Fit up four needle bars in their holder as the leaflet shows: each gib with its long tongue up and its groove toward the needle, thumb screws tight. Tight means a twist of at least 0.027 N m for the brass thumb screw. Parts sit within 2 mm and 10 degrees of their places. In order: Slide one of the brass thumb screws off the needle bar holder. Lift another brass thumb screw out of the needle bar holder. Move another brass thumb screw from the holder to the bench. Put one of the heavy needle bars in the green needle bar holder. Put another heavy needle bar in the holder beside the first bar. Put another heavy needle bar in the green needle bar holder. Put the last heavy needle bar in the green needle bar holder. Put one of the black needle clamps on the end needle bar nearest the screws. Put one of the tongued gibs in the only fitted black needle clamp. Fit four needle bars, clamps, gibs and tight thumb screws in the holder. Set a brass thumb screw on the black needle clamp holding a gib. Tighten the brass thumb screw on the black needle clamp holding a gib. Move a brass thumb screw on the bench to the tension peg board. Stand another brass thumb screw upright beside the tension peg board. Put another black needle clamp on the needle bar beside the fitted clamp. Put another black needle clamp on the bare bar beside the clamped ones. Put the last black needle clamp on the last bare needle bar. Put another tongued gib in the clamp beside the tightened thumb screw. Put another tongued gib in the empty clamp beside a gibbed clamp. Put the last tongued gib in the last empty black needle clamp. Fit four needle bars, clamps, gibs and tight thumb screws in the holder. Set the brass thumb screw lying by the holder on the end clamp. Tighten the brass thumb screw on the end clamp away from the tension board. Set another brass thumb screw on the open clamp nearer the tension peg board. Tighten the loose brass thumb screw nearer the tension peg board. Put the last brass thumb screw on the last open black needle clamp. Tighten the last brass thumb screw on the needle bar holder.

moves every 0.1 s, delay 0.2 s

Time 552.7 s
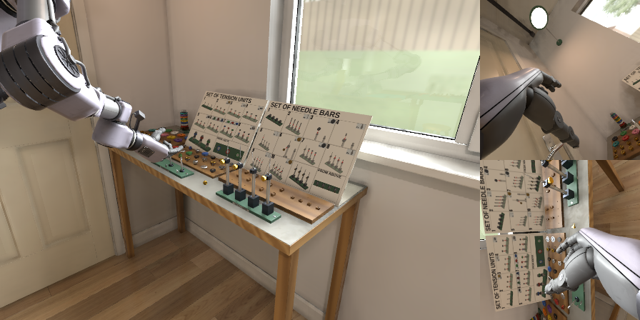C521 R445568478522500598563576486053t515500626i525594627m505542590r489540566l473537560e424508367 L307534541552537577467592478096t515512623i526395624m505394625r484394622l460398603e240516430

Rm500501496
Rt500499500m500500498
Rt500506501i500496501
R505499496501498494500t500511501i499491501
R511497491502496486500t500513501i499489501
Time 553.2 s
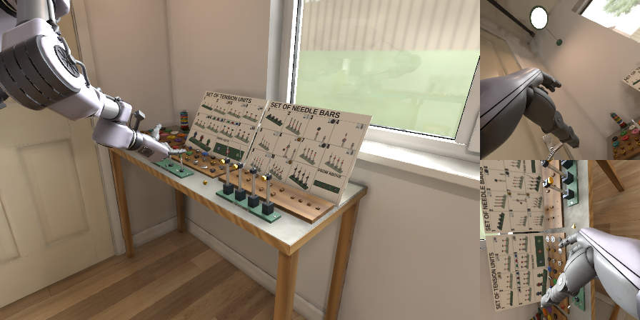C521 R445568478522500598563576486071t515488623i526605624m505543575r489540566l473537560e424508367 L307534541552537577467592478096t515512623i526395624m505394625r484394622l460398603e240516430

R512497487502491478500t500511500i499489500
R509497487501486472500t500511500i499490500
R502500493498482473500t500511500i499490500
R496503500495480475500t500511500i499490500
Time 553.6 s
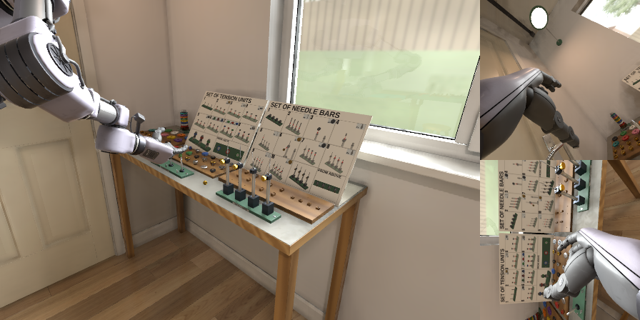C521 R448567475514495599577564492052t515501624i525593626m505543574r489540566l473537560e421507365 L307534541552537577467592478096t515512623i526395624m505394625r484394622l460398603e240516430

R494508508492481478500t500511500i499489500
R493512514490480479500t500510500i499489500
R492513520489479478500t500508500i499489500
R493513525488478478500t500507500i499489500
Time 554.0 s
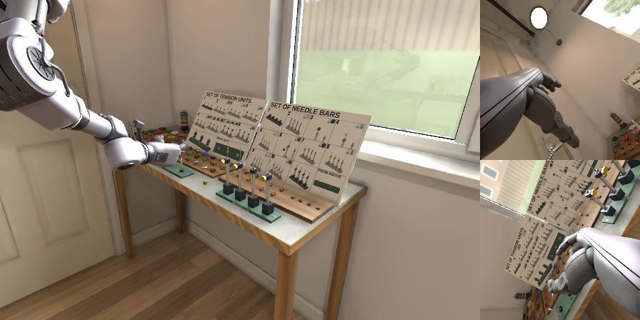C521 R447568474485502599594533513032t515515624i523579626m505543574r489540566l473537560e416509364 L307534541552537577467592478096t515512623i526395624m505394625r484394622l460398603e240516430

R491513531486476476500t500508500i500495500
R491512535485474474500t500498500
R490509535485473473500t500505499i499492498m500500499r500500499l500500499
R489506533484473471500t500501500i500498500m500501500r500499500l500501500
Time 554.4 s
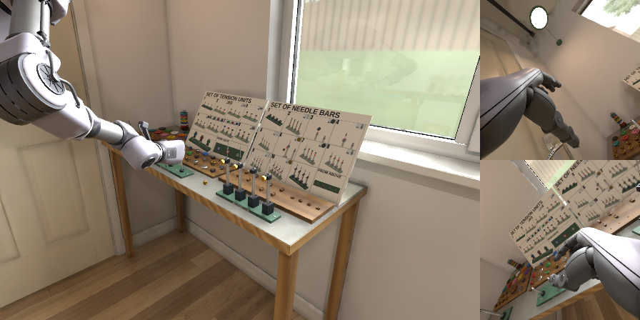C521 R442575484459529587591507540016t515524624i522567626m505543574r489540566l473537560e417515369 L306534540552537577467592478096t515512623i526395624m505394625r484394622l460398603e240516430

R492503528482476470500t500504500m500500501r500499500
R497502522481481470500i500499500m500500501r500500501
R507502511480491472500t501509498i499490497m500500498r500501498l500500498
R517502504479500473500t500501500i500501500m500500499r500501500l500499500
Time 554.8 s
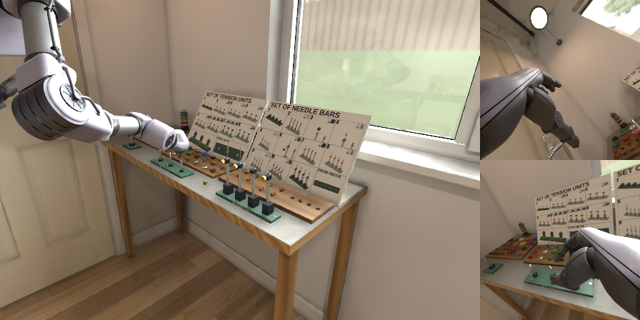C521 R438579497451566557568487572012t515527624i522564625m505544574r489539566l473538560e418525379 L307534541552537577467592478096t515512623i526395624m505394625r484394622l460398603e241516430

R527502495478510474500m500500501
R532502488479518475500m500500501l500500501
R535504481479525476500
R534508477480528478500
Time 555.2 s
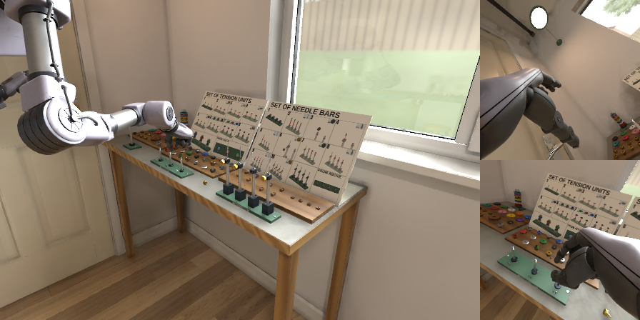C521 R446581498480593531561487578008t515530624i522563625m505544574r489540566l473537559e410536388 L307534541552537577467592478096t515512623i526395624m505394625r484394622l460398603e241516430

R532511475479529479500
R527513475476527479500
R522513479473523480500
R520513483471520482500
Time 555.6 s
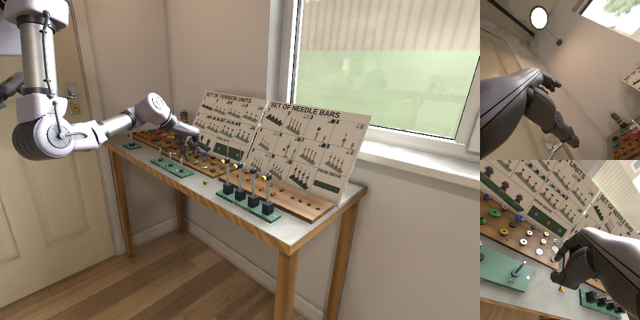C521 R462584488517599501582485555010t515529624i522565625m505544574r489540566l473538560e395545402 L307534541552537577467592478096t515512623i526395624m505394625r484394622l460398603e241516430

R518509488469517483500
R516505491468515484500
R510510495477510489500
R504520498
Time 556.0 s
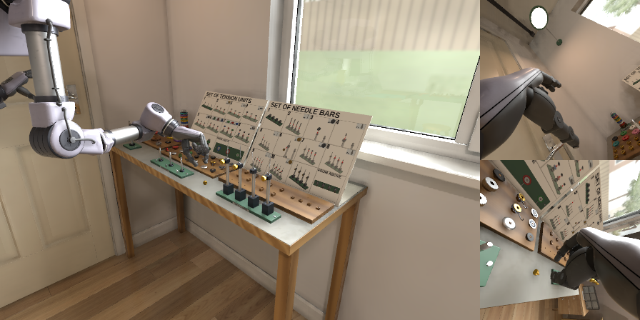C521 R471588478534583455592481536010t515529624i522565625m505544574r489540566l473538560e391551421 L307534540552537577467592478096t515512623i526395624m505394625r484394622l460398603e241516430

R501524498
R500523499
R500517500500500500500
R500512500
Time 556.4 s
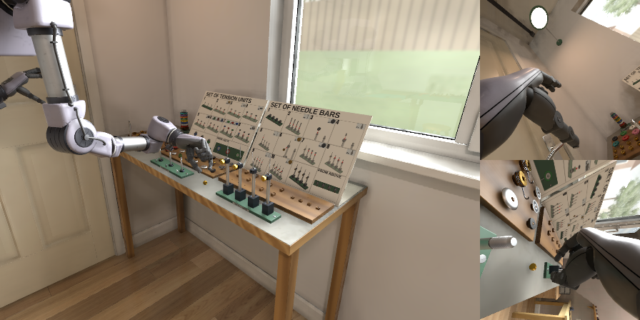C521 R474593476537568436593479531010t515529624i522565625m505544574r489540566l473538560e393551430 L307534540552537577467592478096t515512623i526395624m505394625r484394622l460398603e240516430

R500507500
R500503500
hold
hold
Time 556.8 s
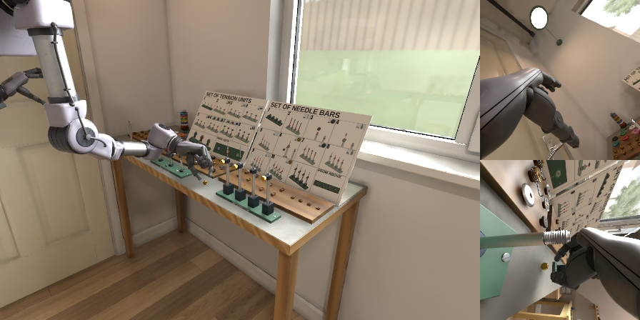C521 R474599476537568436593479531010t515529624i522565625m505544574r489540566l473538560e393551431 L307534541552537577467592478096t515512623i526395624m505394625r484394622l460398603e240516430

R500503500500499500500
R500506500500498500500
R499508500500497501500
R499509500500497501500
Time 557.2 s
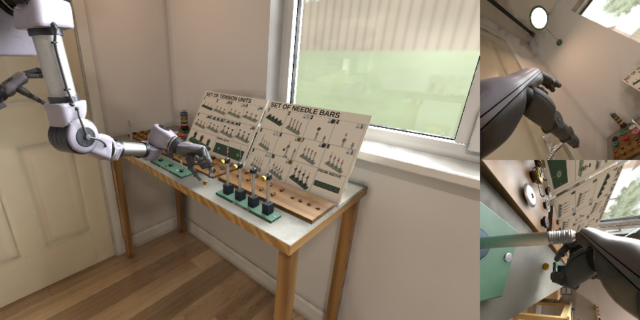C521 R474600476537568437592479532010t515529624i522565625m505544574r489540566l473538560e393551431 L307534541552537577467592478096t515512623i526395624m505394625r484394622l460398603e240516430

R500509500
R500508500
R500505500
R500503500
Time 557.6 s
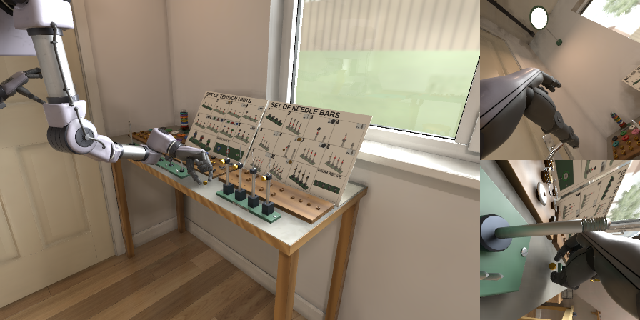C521 R473604476539568438592480535010t515529624i522565625m505544574r489540566l473538560e393551430 L307534541552537577467592478096t515512623i526395624m505394625r484394622l460398603e240516430

hold
R500501500
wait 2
Rt501500501
R501501500
hold
Rt502500500
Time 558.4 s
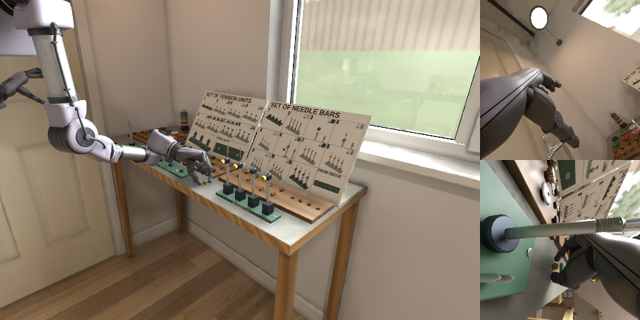C521 R473605476538568438592480535010t514529624i522565625m505544574r489540566l473538560e393551431 L307534541552537577467592478096t515512623i526395624m505394625r484394622l460398603e240516430

hold
Rt503500500
Rt502503500i500499500
Rt502506500i500496500
Rt501506500
Ri499496500
R500501499t501505499i500497499m500500499r500500499l500500499
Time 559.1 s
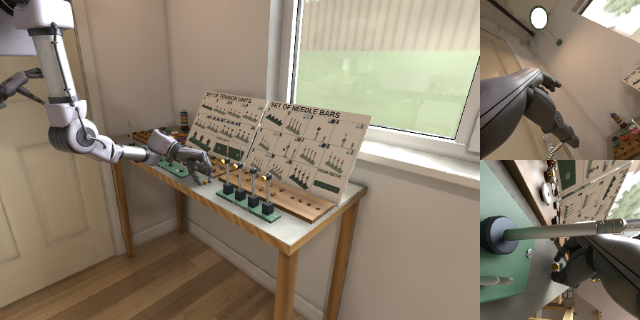C521 R474605476538568438592480535007t514531625i522562625m505544574r489540566l473538560e393551431 L307534541552537577467592478096t515512623i526395624m505394625r484394622l460398603e240516430

Rt502505499i500496499m500500497r500500497l500500498
Ri500496499l500500497
Rt501504499m500500497r500500497
Rm500500497r500500497l500500498
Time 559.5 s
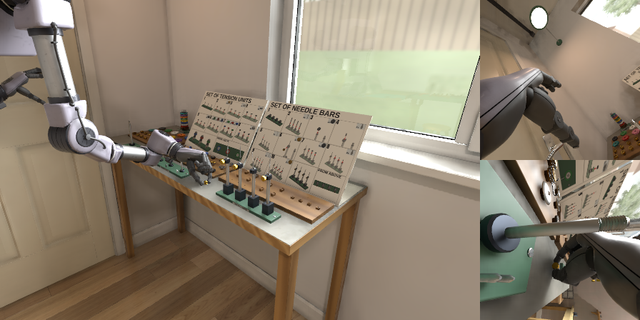C521 R474605476538568438592480535002t514534624i522560625m505544572r489541564l473538558e393551431 L307534541552537577467592478096t515512623i526395624m505394625r484394622l460398603e240516430

Rl500501498
hold
hold
R500498500
R500496500501500500500
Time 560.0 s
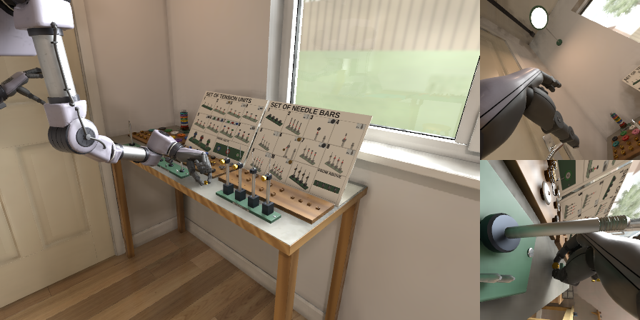C521 R474605476539568438592480535002t514535624i522560625m505544569r489540561l473539555e393551431 L307534541552537577467592478096t515512623i526395624m505394625r484394622l460398603e240516430

R500493500504501500500
R500491500508503501500
R500491498514506502500
R500491497521508503500
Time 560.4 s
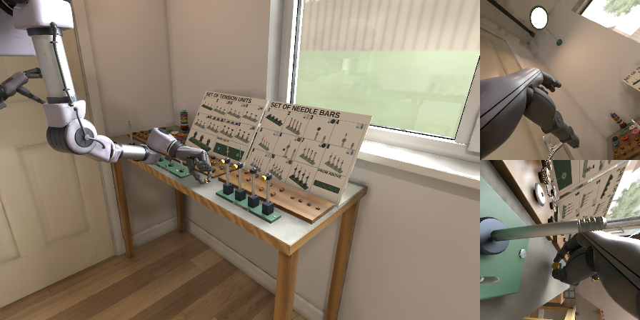C521 R474603476538571440592479533002t514535624i522560625m505544569r489540561l473539555e393551430 L307534541552537577467592478096t515512623i526395624m505394625r484394622l460398603e240516430

R500493495527510504500
R500495495531512505500
R499497495533514505500
R499497495533514505500
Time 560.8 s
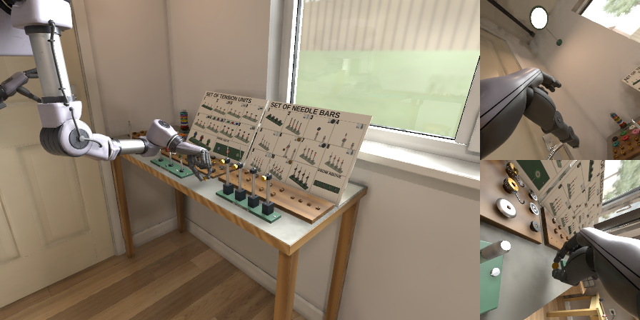C521 R473600476528588463596475514002t514535624i522560625m505544569r489540561l473539555e393551423 L307534541552537577467592478096t515512623i526395624m505394625r484394622l460398603e240516430

R498498494534513505500
R498499493534513505500
R497500493534513505500
R497501494533513505500
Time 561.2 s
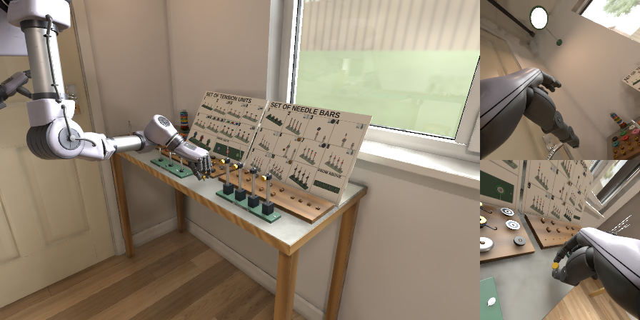C521 R472600475519598505597482484002t514535624i522560625m505544569r489540561l473539555e396548410 L307534541552537577467592478096t515512623i526395624m505394625r484394622l460398603e240516430

R498502494532513505500
R498504495530512505500
R498505496525510504500
R498506497520507503500
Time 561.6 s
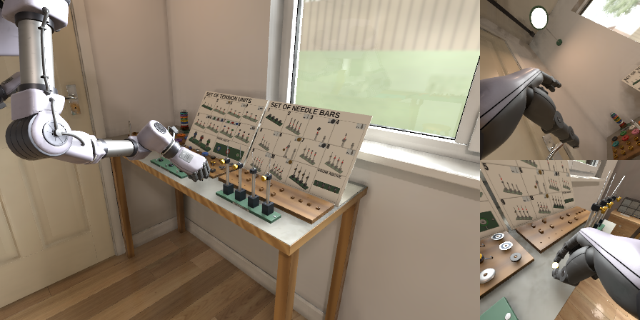C521 R471600474518587546592501462002t514535624i522560625m505544569r489540561l473539555e398542395 L307534540552537577467592478096t515512623i526395624m505394625r484394622l460398603e240516430

R499506498512504501500
R500505499506502500500
hold
hold
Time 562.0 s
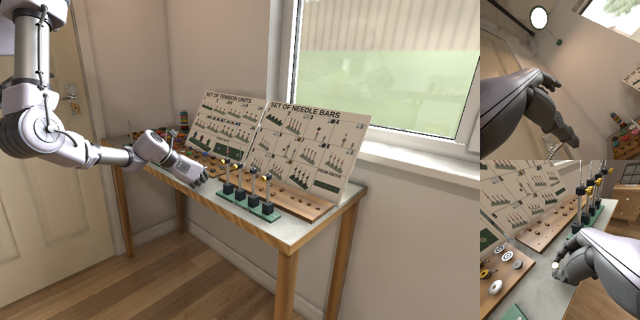C521 R470602474520574564588514455002t514535624i522560625m505544569r489540561l473539555e398539389 L307534540552537577467592478096t515512623i526395624m505394625r484394622l460398603e240516430

hold
R500501500501500500500t501502499i500497499
R500502500501500499500
R500503500501500498500i500498499m500500501r500500501l500500501
R499503500501500497500
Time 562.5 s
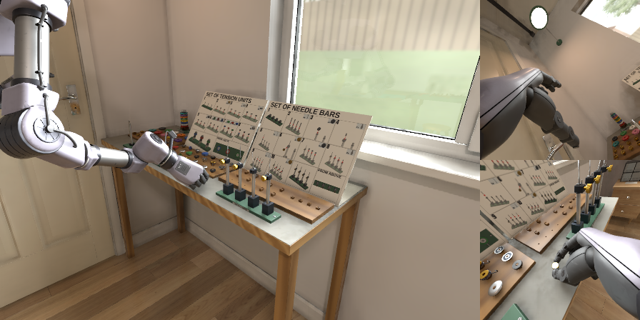C521 R470602474521573565588515455002t514535624i522560625m505544569r489540561l473539555e398539389 L307534541552537577467592478096t515512623i526395624m505394625r484394622l460398603e240516430

R499503500501500497500t500502500r500500502
R500503500i500498500m500500501l500499501
hold
Rm500500501
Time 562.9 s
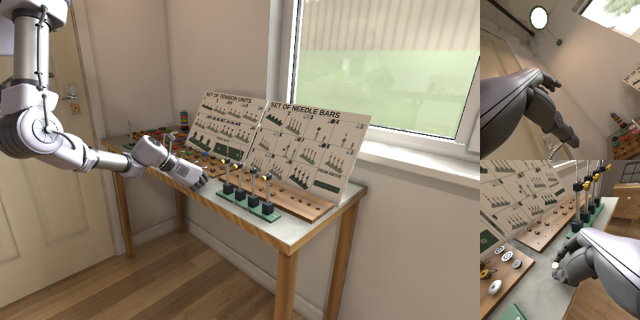C521 R470604474523571566589512455003t514534624i522560625m505544570r489540562l473539556e397539389 L307534541552537577467592478096t515512623i526395624m505394625r484394622l460398603e240516430

Rm500500501r500500501l500500501
hold
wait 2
R500501500500500499500
hold
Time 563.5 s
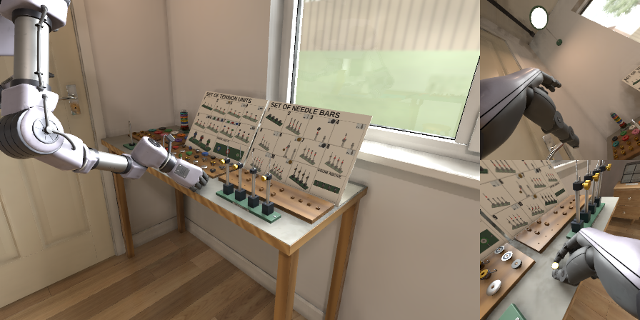C521 R470604474524571566589512456003t514534624i522560626m505544571r489540564l473538557e397539389 L307534541552537577467592478096t515512623i526395624m505394625r484394622l460398603e240516430

hold
hold
Rt501501500i500499500
hold
Rt500499500i500501500
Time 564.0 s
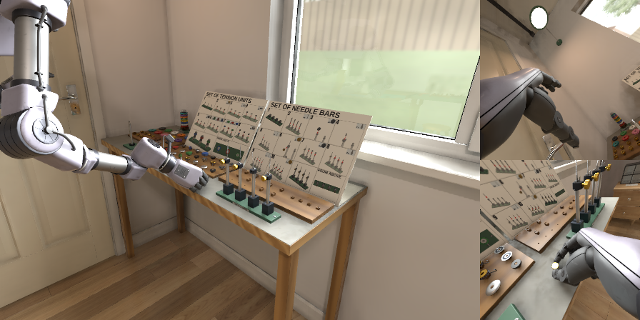C521 R470604474524571566589511456003t514534624i522560626m505544571r489540564l473538557e396539390 L307534541552537577467592478096t515512623i526395624m505394625r484394622l460398603e240516430

hold
Rt500499500i500501500
Rt500499500i500501500
Rt500496500i500503500m500500501
